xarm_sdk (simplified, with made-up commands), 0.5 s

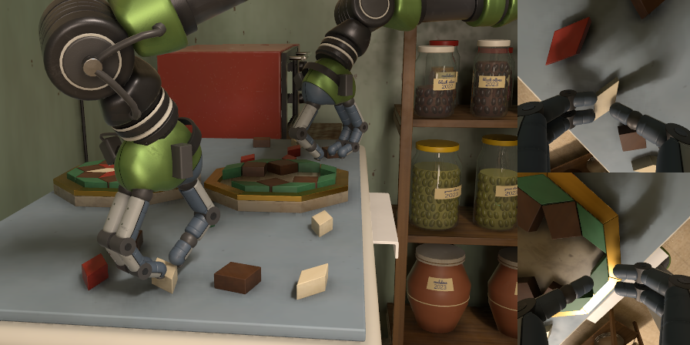R 407 -44 57, 0 0 -100, -72 -69 1, 22, tips 0 -20 129, 12 19 131, -12 19 131. L 555 351 28, 0 0 -100, -60 -80 0, 14, tips 0 15 130, 12 -16 132, -12 -17 131. Base. Camera 373 928 273, 14 -96 -24, -99 -14 -2
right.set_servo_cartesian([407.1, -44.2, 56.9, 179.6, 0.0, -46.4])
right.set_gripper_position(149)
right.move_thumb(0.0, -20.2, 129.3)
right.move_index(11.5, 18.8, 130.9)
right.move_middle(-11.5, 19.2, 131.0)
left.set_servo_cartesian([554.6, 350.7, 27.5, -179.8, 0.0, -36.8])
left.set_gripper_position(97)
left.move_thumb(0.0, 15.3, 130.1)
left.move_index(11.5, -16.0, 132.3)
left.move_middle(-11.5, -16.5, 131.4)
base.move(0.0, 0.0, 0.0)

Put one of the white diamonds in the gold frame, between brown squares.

right.set_servo_cartesian([406.3, -105.0, 66.3, 179.8, 0.0, -53.0])
right.set_gripper_position(155)
right.move_thumb(0.0, -20.0, 129.3)
right.move_index(11.5, 18.8, 130.8)
right.move_middle(-11.5, 19.3, 131.0)
left.set_servo_cartesian([553.9, 346.6, 45.6, -179.7, 0.1, -36.8])
left.set_gripper_position(0)
left.move_thumb(0.0, 10.3, 126.1)
left.move_index(11.5, -9.8, 128.3)
left.move_middle(-11.5, -10.4, 128.4)
base.move(0.2, -0.1, 0.0)
